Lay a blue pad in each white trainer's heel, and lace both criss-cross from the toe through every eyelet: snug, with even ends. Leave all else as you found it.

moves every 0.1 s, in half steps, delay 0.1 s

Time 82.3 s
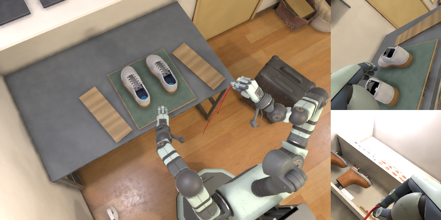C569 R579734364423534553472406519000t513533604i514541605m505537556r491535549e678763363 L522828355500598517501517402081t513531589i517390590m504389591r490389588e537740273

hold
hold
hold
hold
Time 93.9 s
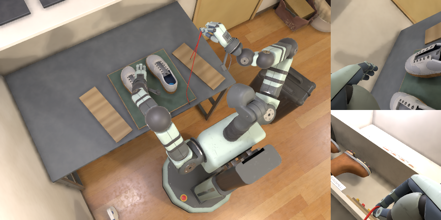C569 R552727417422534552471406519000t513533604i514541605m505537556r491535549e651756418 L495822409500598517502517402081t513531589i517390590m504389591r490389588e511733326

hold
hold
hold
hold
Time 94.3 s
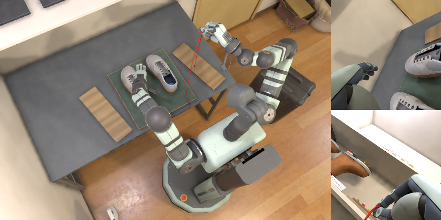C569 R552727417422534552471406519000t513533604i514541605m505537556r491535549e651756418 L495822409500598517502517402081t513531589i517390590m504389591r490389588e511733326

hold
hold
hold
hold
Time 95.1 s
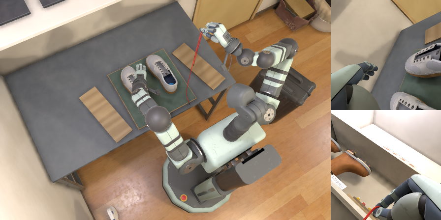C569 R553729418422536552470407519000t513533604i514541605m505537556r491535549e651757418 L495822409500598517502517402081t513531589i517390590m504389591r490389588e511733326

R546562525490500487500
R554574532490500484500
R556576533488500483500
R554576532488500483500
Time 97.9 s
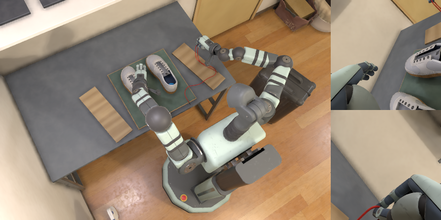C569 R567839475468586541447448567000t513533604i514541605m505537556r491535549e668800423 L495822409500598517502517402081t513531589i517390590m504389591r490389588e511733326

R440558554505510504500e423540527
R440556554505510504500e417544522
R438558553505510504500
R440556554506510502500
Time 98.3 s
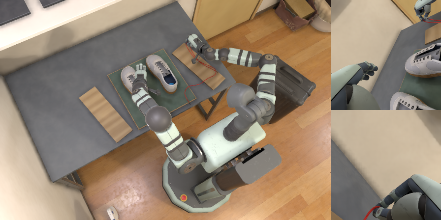C569 R554852487469584545453445569000t513533604i514541605m505537556r491535549e652808429 L495822409500598517502517402081t513531589i517390590m504389591r490389588e511733326

R440556554506508502500
R439552556503506503500
R443544554
R454532543
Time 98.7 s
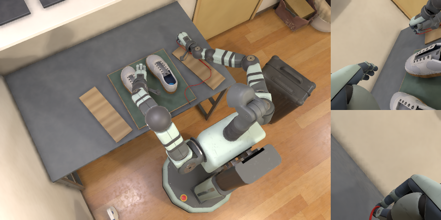C569 R543862498470582549457443570000t513533604i514541605m505537556r491535549e633815431 L495822409500598517502517402081t513531589i517390590m504389591r490389588e511732326

R471520528
R487508513
hold
hold
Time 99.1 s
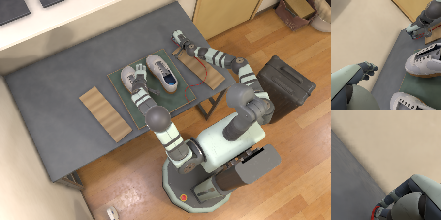C569 R536868505470582549457443570000t513533604i514541605m505537556r491535549e620818429 L495822409500598517502517402081t513531589i517390590m504389591r490389588e511732326

hold
hold
hold
R501496498
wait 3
Rt501505499i501496499r500500501
Rt500498500i499504501m500500502r500500503
Rt500491500i498515501m500500505r500499505
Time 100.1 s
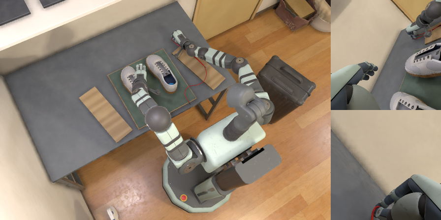C569 R536868505470582549457443570000t513533604i515541605m505537556r491535550e620818429 L495822409500598517502517402081t513531589i517390590m504389591r490389588e511732326

Rt500489500i498517501m500500505r500500505
R501498498i499513499m500500504r500499504
hold
Ri500502500
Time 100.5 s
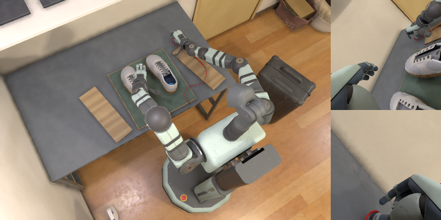C569 R536868505470582549458443570010t513523605i513556605m505536562r491534555e620818429 L495822409500598517502517402081t513531589i517390590m504389591r490389588e511732326

hold
R501490498e498504499
R501476498e504498501
R505460494500496497500
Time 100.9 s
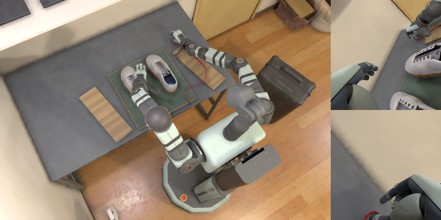C569 R536866505470582549458443570012t513522604i513557606m505536562r491533556e620818429 L495822409500598517502517402081t513531589i517390590m504389591r490389588e511732326

R511446486497490495500
R522444477494482492500
R531452466489474488500
R536462460487470484500
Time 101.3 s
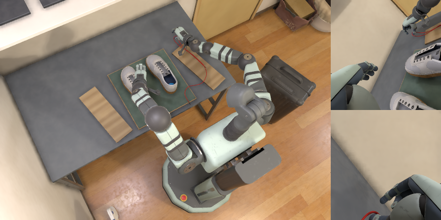C569 R539857502470585544449447568012t513522604i513557606m505536562r491533556e627812432 L495822409500598517502517402081t513531589i517390590m504389591r490389588e511732326

R538466457486468483500
R538468457486466483500
R537466458486466483500e537466499
R537466458486466483500
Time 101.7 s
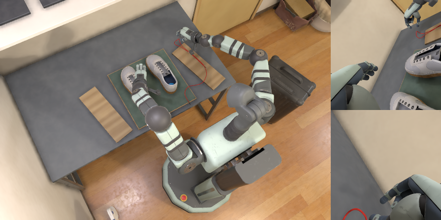C569 R547850493472592528428460557012t513522604i513557606m505536562r491533556e639803433 L495822409500598517502517402081t513531589i517390590m504389591r490389588e511732326

R536468457486466483500
R534466458486468483500
R533468460486468483500
R528474466489474485500
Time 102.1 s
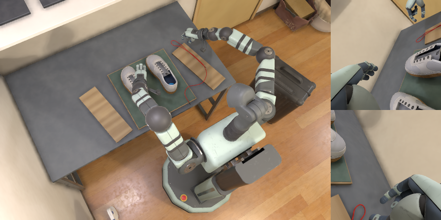C569 R554844484478597513413475542012t513522604i513557606m505536562r491533556e645795432 L495822409500598517502517402081t513531589i517390590m504389591r490389588e511733326

R522480474492480491500
R513488485495488493500
R505494494
hold
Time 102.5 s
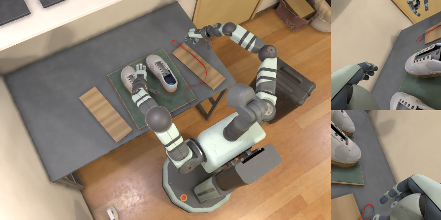C569 R558841479484599505407483532012t513522604i513557606m505536562r491533556e646791431 L495822409500598517502517402081t513531589i517390590m504389591r490389588e511733326

R500498497
hold
Lt500499500i500501501m500501500
Lt500496504i498505505m499516506r500507504
Lt502489509i497513510m500550502r499537509
Lt500483512i496518512m501567482r501569491
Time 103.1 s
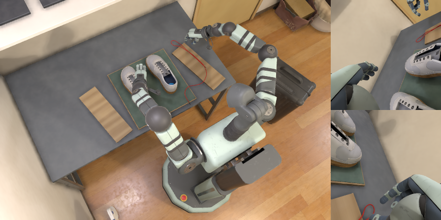C569 R558841479484599505407483532012t513522604i513557606m505536562r491533556e645790431 L495822409500598517502517402081t513531589i517391590m504390591r490389588e511733326

Lt502484510i497516509m502554468r502565471
Lt501489506i498510505r500539463
Lr500512474
Lt499498501m500502495r501502490
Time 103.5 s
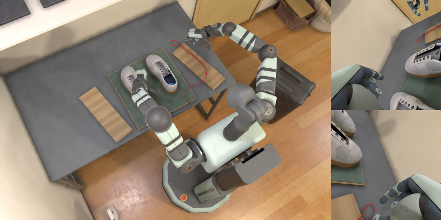C569 R558841479484599505407483532012t513522604i513557606m505536562r491533556e645790431 L495822409500598517502517402065t514513602i513409603m505461569r490464569e511733326

Lt498499500m500501497r501501495
Rt500499500i500501500 Lr501500497
Rt500492501i499509501
Rt499481502i499521501 Lr500500499
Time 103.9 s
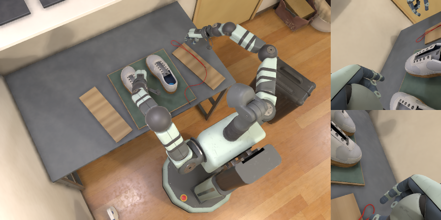C569 R558841479484599505407483532012t513522604i513557606m505536562r491533556e645790431 L495822409500598517502517402061t513510603i513411604m505463563r492466557e511733326

Rt500473500i500528499
Rt500475497i500523497
hold
hold
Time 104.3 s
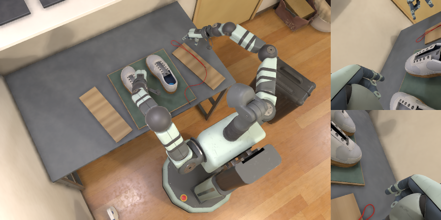C569 R558841479484599505407483532045t512501606i512581606m505536562r491533556e645790431 L495822409500598517502517402061t513510603i513411604m505463563r492466556e511733326

hold
hold
R500502484500496500500t500508501i500497501
R500506466501490498500t500511497i500493501
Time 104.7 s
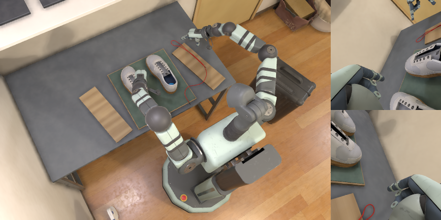C569 R558841479484599505407483532060t512490603i512589604m505536562r491533556e645790431 L495822409500598517502517402061t513510603i513411604m505463563r492466556e511733326

R503514440501482496500t500514492i500490498 L498498499
R504520417501476496500t500512488i500490493e527512496
R505524400499472494500t500511489i500491489e522514495 L499498502
R504526394501468493500t501510494i501491489e521514497 L499498502
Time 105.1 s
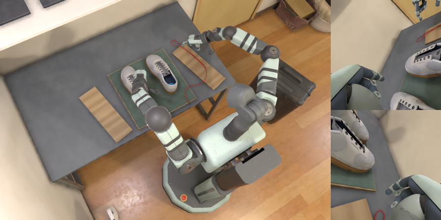C569 R558843469485599504403485521039t513505597i512577602m505536562r491533556e649791431 L495821409500598517502517402061t513510603i513411604m505463563r492466556e511733326

R504524394501468493500t501511497i501491493 L497498503
R505526393501468493500t501506499i501490497 L497498503
R503524393499468494500i501490499 L496498505
R503524396499468494500t500501500i500495500 L496498505
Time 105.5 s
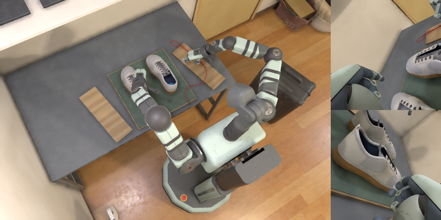C569 R559849447490599502401490498022t514517591i513566592m505536562r491533556e653793430 L494821410500598517502517402061t513510603i513411604m505463563r492466556e511733327

R504526394501468493500i501495500 L495498506
R504526394501468493500 L498498506
R503524393501468493500t500502500i500497500e480512509 L497498503
R504524394499468492500t501504500 L499498502
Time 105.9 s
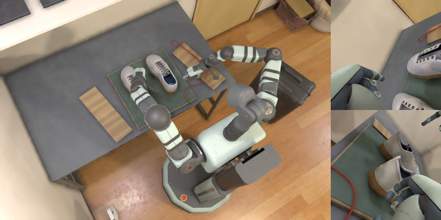C569 R560855425494600501403494476017t514518591i514558592m505536562r491533556e653794430 L494821411500598517502517402061t513510603i513411604m505463563r492466556e510734328

R505524400499470494500t500502500 L499498502
R504524404499472494500t500502499i500497499m500500499r500501499 L499500502
R502516429501478496500t500499500i500499500m500500501
R501512452500486497500t500500499m500500501 L500498500
